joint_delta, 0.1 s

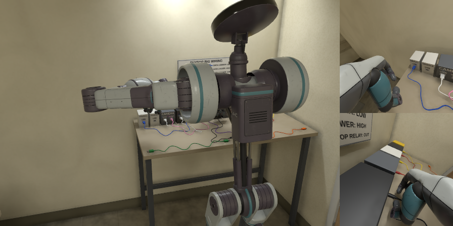R joints 74 26 -73 62 33 -100 131, 846 -295 41, 17 -1 -99, -8 -100 0, 11, tips 24 36 134, 26 81 135, 9 54 92. L joints 84 55 -87 118 38 -92 122, 669 253 187, 21 -14 -97, -60 -80 -2, 10, tips 24 -37 133, 26 -80 136, 8 -54 93. Torso joints 557. Base. Camera -950 515 817, 91 -21 -36, -23 -97 -2

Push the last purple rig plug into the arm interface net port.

R504503501507501494500499t500500500i500500500m500500501 L494482487534486522485501t500500500i500500500m500500500 T499 B500500500
